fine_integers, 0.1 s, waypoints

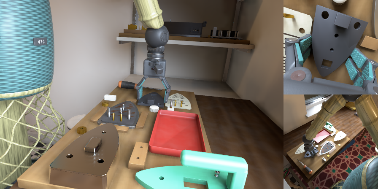R 613 120 31, 1 0 -100, -99 -16 -1, 90. Camera 798 -593 280, -29 90 -31, 94 32 5
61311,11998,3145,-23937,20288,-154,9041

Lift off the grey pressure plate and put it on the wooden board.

61220,11999,2829,-23971,20264,-192,8074
